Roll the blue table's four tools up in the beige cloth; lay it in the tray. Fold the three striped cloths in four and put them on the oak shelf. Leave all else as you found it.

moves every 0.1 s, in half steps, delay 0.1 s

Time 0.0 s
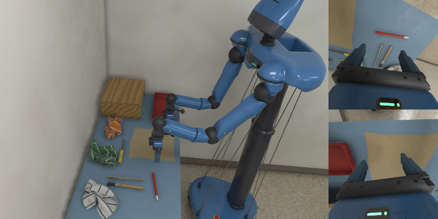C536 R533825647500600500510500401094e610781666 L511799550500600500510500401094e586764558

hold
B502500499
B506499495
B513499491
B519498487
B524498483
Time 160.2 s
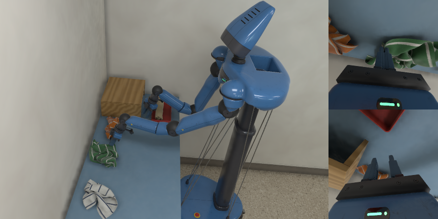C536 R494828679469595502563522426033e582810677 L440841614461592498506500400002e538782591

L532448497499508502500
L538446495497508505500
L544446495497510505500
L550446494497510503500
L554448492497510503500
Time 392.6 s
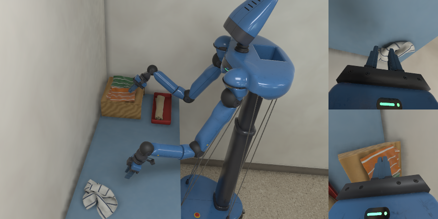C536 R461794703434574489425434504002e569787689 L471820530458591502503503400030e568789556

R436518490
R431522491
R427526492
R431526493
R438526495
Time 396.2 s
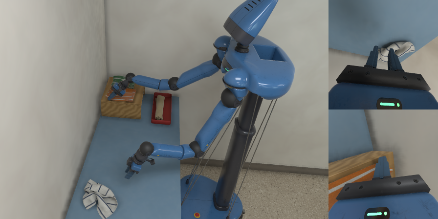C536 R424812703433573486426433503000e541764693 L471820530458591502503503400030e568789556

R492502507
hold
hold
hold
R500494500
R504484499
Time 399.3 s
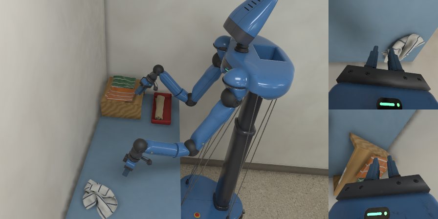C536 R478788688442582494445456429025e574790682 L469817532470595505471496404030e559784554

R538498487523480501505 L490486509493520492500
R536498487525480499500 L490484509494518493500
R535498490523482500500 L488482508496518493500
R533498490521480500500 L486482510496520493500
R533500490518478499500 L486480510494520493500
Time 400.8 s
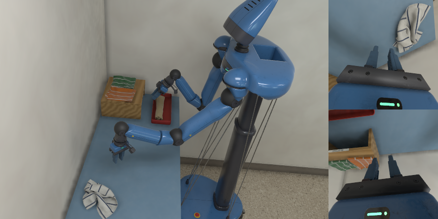C536 R506787679443582503504506400030e595796677 L457801540492600501425495434030e537766555

R526500495516478499500
R523498493516478497500
R513498496510486499500
hold
hold
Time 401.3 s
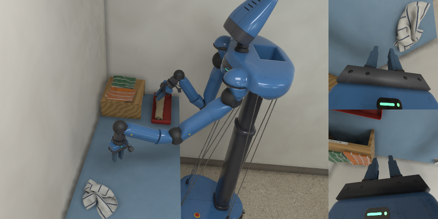C536 R512787678443582503523520405030e600797677 L457801541493600501423495436030e536765555

hold
hold
hold
B500506500
B500516500
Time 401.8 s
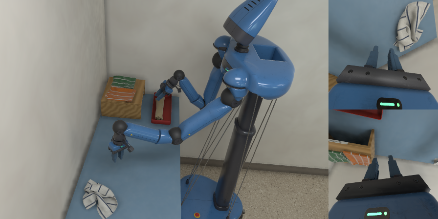C536 R512787678443582503523520405030e600797676 L457801540493600501423495436030e536765555

B500527500
B500536500
B500544500
B500550500
B500553501
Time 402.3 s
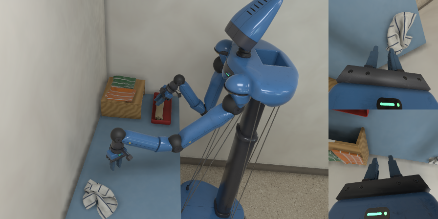C536 R511787659443582503523520405030e599797661 L456801522493600501423495436030e535766540

B500553500
B500550500
B500546500
B500540500
B500532500
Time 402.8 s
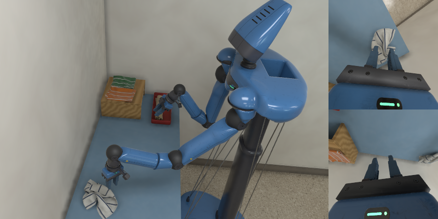C536 R509787629443582504523520405030e597797628 L454801491493600501424496436030e533765507

B500522500
B500512500
hold
hold
hold
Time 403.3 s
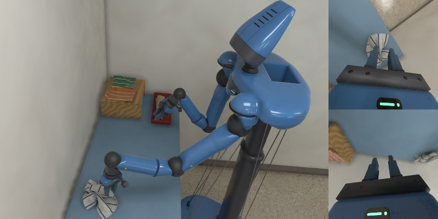C536 R509787623443582503523520405030e597797622 L454801486493600501424495436030e533765500

hold
hold
hold
R499502498 L499504498 B500500500
R501512502e500514500 L501512502e500514500
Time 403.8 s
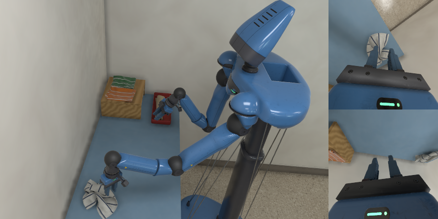C536 R509787623443582503523520405030e597797622 L454801485493600501424495436030e533765500

R501528504e498530501 L501524504e500530500
R501540502e500540500 L501538504e500540500
R500548500e506542500 L500548500e502542499
R499550498e510542499 L499552498e502544499
R501544498e504540501 L501544498e500542500
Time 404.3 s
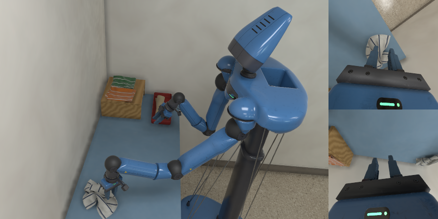C536 R509797623443582503523520405030e598805622 L454811486493600501423495436030e533774501

R502538499e500540500 L502538499e500540500
R501536502e498540501 L500536500e500540500
R501540502e500540500 L501540502e500540500
R500538500e498540501 L500540500e500540500
R500538500e498540501 L500538500e500540500
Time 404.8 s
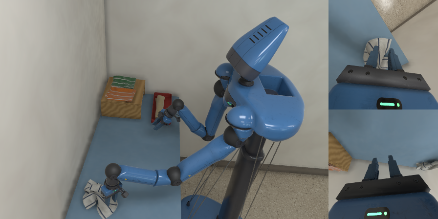C536 R509809623443582503523520405030e599816622 L454823486493600501423495436030e533785501

R500538500e498540501 L500538500e500540500
R500540500e500540500 L500538500e500540500
R500532500e494540500 L500532500e498538501
R500520500e487534500 L500520500e498532499
R500508500 L500508500
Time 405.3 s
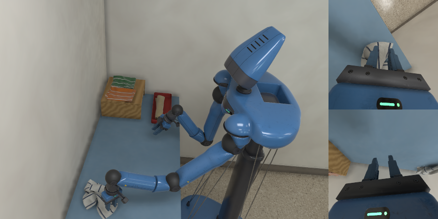C536 R509819623443582503523520405030e597829622 L454833486493600501423495436030e533798501

hold
R502500499
hold
hold
L491512497499500498500
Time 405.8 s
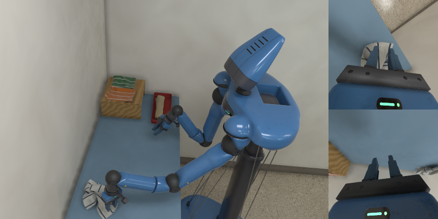C536 R509819623443582503523520405030e597829622 L454833486493600501424495436030e533798501

L483524491499498496500
L481526491500498494500
L481524493500500494500
L484522494498500494500
L489522497499498496500
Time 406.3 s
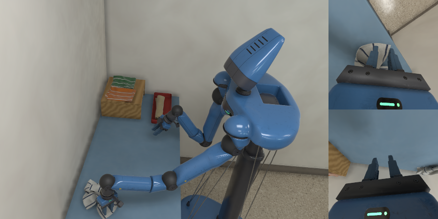C536 R509819623443582503523520405030e597829622 L449839484498600500424499435030e529792500

L494520500499498498500
L494518500
L494520502
L496518501
L497516503
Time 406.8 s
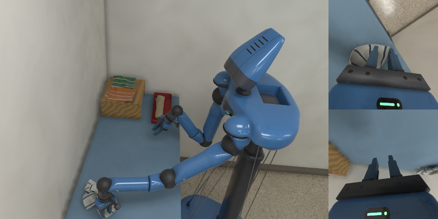C536 R509819623443582503523520405030e597829622 L447845484500600500424500435030e526788499

L497514503
L499508502
hold
hold
hold
L500504500
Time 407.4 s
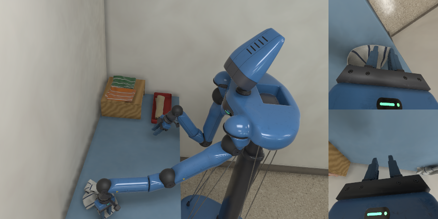C536 R509819623443582503523520405030e597829622 L447848485500600500424500435030e526788500

L501508502
L501510502
L501510502
L501510502
L501508502
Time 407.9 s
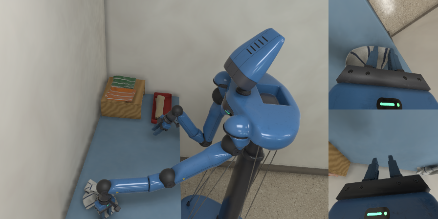C536 R509819623443582503523520405030e597829622 L447850485500600500424500435030e526788500

L501506502
hold
hold
L500506500500500500495
hold
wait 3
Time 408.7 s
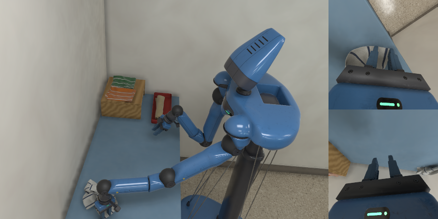C536 R509819623443582503523520405030e597829622 L447850485500600500424500435030e525788500

hold
L500506500500500500496
hold
L502506499500500500495
hold
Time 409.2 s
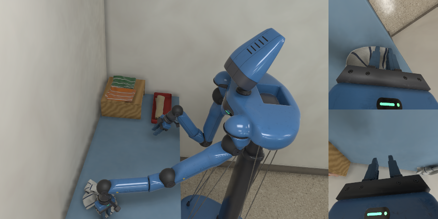C536 R509819623443582503523520405030e597829622 L447850485500600500424500435017e526788500

hold
L500506500500500500495
hold
hold
L502506499499500498497
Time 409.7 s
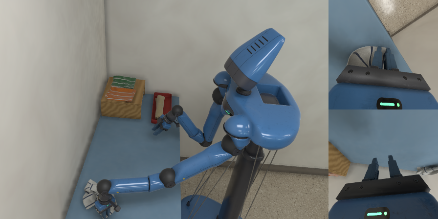C536 R509819623443582503523520405030e597829622 L447850485499600500424499435013e526788500

L502506499499500498496
hold
hold
L500506500502500499497
hold
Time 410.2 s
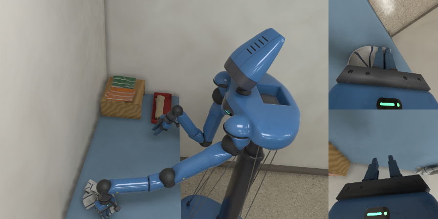C536 R509819623443582503523520405030e597829622 L447850485500600500424500435008e525788500

L502506499500500500507
hold
hold
hold
L502506499500500500497
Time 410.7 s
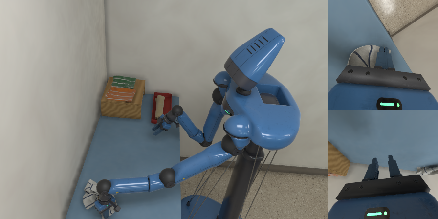C536 R509819623443582503523520405030e597829622 L447850485500600500424500435005e525788500

hold
hold
hold
hold
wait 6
L502496499
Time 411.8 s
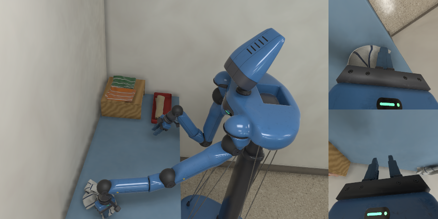C536 R509819623443582503523520405030e597829622 L447850485499600500424499435000e526788500

L500488500499502498511
L498490501501506498500
L496494501501512498522
L496496499501516498500
L493498498503516497523
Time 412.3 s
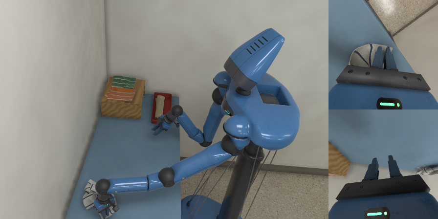C536 R509819623443582503523520405030e597829622 L446849485501600500420501440018e524786500

L493498498503514497500
L496498499501514498500
hold
hold
hold
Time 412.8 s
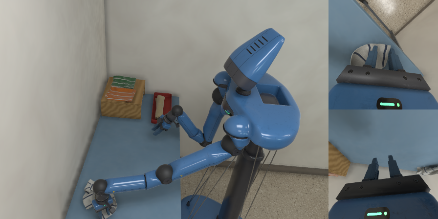C536 R509819623443582503523520405030e597829622 L445848485504600502414504449033e521780499

L495504497
L491506497
L493506498
L498506501
L500506500
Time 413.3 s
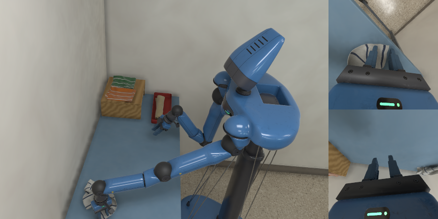C536 R509819623443582503523520405030e597829622 L444850485504600502414504449033e519774498

L500506500
L500506500
L500508500
hold
hold
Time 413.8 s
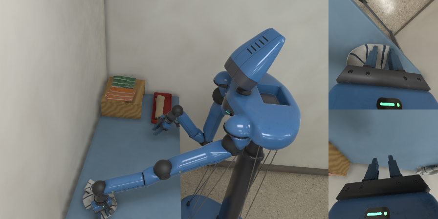C536 R509819623443582503523520405030e597829622 L444850485503600502414504449033e517771498

hold
L502508501502500499496
L504508501501500498493
L505508503
L507508502501500498500
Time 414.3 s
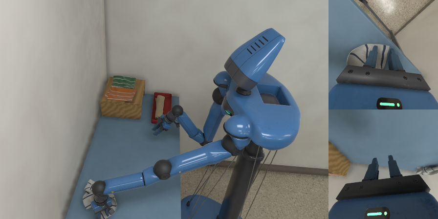C536 R509819623443582503523520405030e597829622 L444850485504600502414504448032e517771498

L507508504
L510508505503502497493
L510508505503500495500
L509508503501500496493e496492499
L509508503
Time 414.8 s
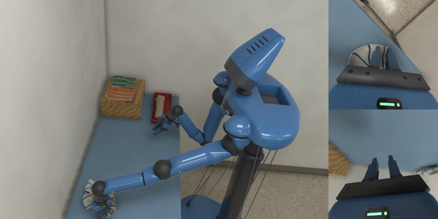C536 R509819623443582503523520405030e597829622 L444850485505600503414506449014e517770498

L507508504503500497496
L507508504
L507508502501500498497
L507508502
L507508504501500498497
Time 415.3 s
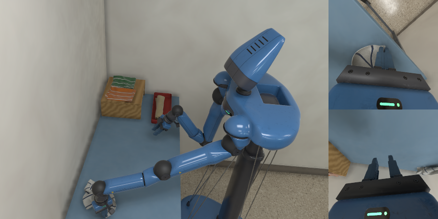C536 R509819623443582503523520405030e597829622 L446850486506600504414508449003e518772498

L507508504
L507508504501500498500
hold
hold
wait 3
L503494503500500500500
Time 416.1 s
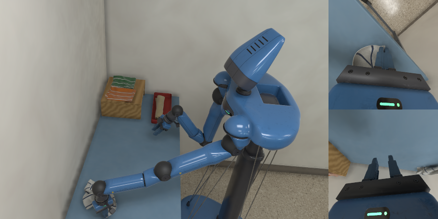C536 R509819623443582503523520405030e597829622 L446850486508600504414509449003e518774498

L506480505499500502500
L506468507497502505500
L509462508496502507500
L510460512496504507500
L511460516495510510500
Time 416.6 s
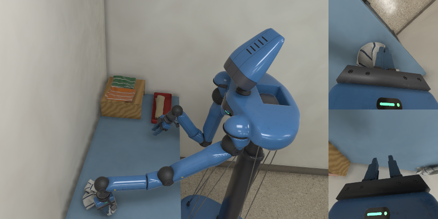C536 R509819623443582503523520405030e597829622 L447844488504600502414504450003e524786500

L509462518495514512500
L513464521495514512500
L516462525496512514500
L517464530494514514500
L520464534493514512500
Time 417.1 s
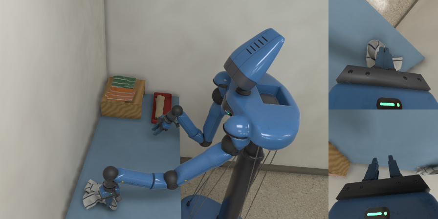C536 R509819623443582503523520405030e597829622 L451832494491600497408490461003e533799506

L523466535495514512500
L522466539495514512500
L525466543495512512500
L521474536497510509500
L511488517497506505500
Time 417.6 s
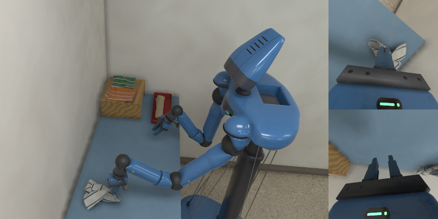C536 R509819623443582503523520405030e597829622 L457824503479598494406478473002e539805511

hold
hold
hold
hold
hold
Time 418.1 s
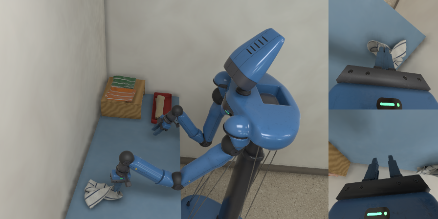C536 R509819623443582503523520405030e597829622 L458822506477597494406476475002e540807512

R500498500 L500498500
R500490500e500492500 L500492500e502492499
R500480500e502480499 L500480500e502480499
R502470499e502468499 L500468500e502470499
R502460499e500462500 L502460499e500462500
R502450499e494458500 L502450499e498458501
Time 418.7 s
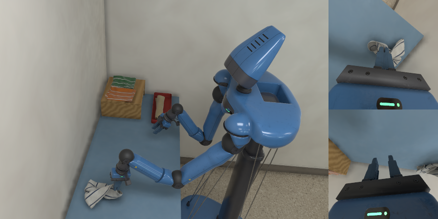C536 R509815623443582503523520405030e597825622 L458818506477597494406476475002e540803512

R500450500e492458500 L500448500e498456501
R500456500e496458501 L500456500e500458500
R500456500e498458501 L500458500e500460500
R501458502e498460501 L500458500e500460500
R501462502e500460500 L500460500e500462500
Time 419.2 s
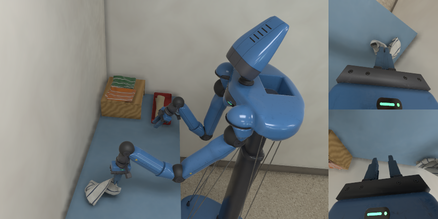C536 R509801623443582503523520405030e595811622 L458804506477597494406476475002e539788512

R500464500e504462501 L501464502e502462499
R500462500e502460499 L500462500e502462499
R500458500e500460500 L500458500e500460500
R500458500e500460500 L500458500e500460500
R502460499e502460499 L500458500e502460499
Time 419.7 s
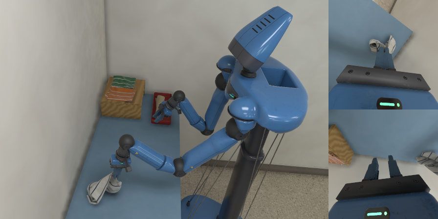C536 R509791623443582503523520405030e595803622 L458794506477597494406476475002e539779512

R502462499e502460499 L500460500e502462499
R500460500e500460500 L500460500e502462499
R500460500e500460500 L500460500e502462499
R500460500e502460499 L500460500e502462499
R500460500e502460499 L500460500e502462499
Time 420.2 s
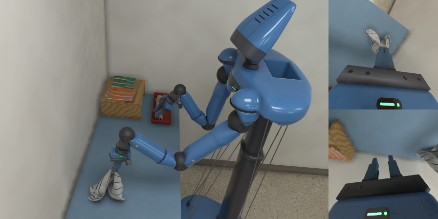C536 R509779623443582503523520405030e595789622 L458782506477597494406476475002e539766512

R500464500e506460500 L502466499e504464499
R502474499e513464500 L502474499e506468500
R502486499e510478499 L500486500e504482501
hold
hold
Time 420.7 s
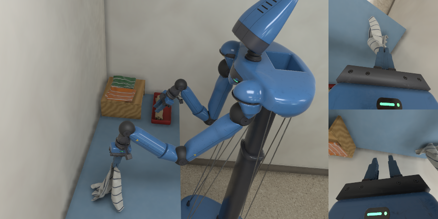C536 R509772623443582503523520405030e597782622 L458775506477597494406476475002e540759512

hold
L500496500
hold
hold
hold
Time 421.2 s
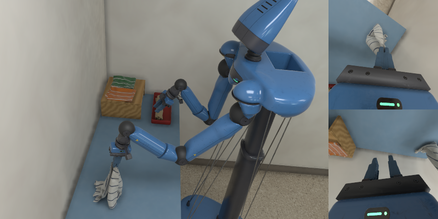C536 R509772623443582503523520405030e597782622 L458775506477597494406476475002e540759512

hold
hold
hold
hold
hold
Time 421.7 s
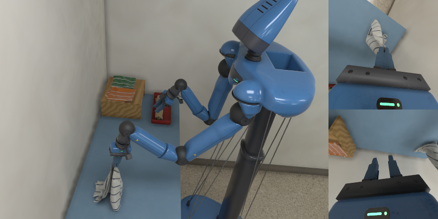C536 R509772623443582503523520405030e597782622 L458775506477597494406476475002e540759512

hold
hold
hold
hold
hold
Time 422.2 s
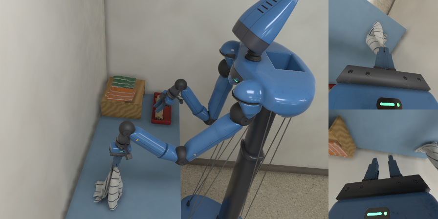C536 R509772623443582503523520405030e597782622 L458775506477597494406476475002e540759512

hold
hold
hold
hold
hold
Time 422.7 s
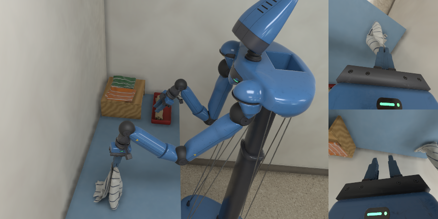C536 R509772623443582503523520405030e597782622 L458775506477597494406476475002e540759512

hold
hold
hold
hold
hold
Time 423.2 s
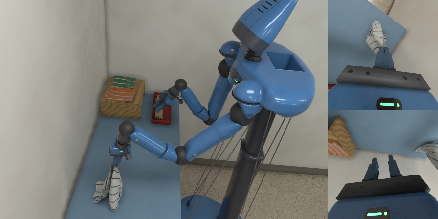C536 R509772623443582503523520405030e597782622 L458775506477597494406476475002e540759512

hold
hold
hold
hold
hold
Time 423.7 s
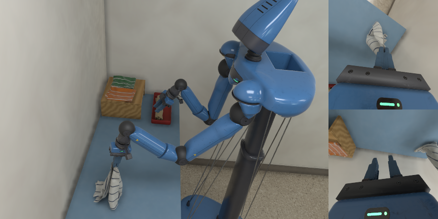C536 R509772623443582503523520405030e597782622 L458775506477597494406476475002e540759512

hold
hold
hold
hold
hold
hold
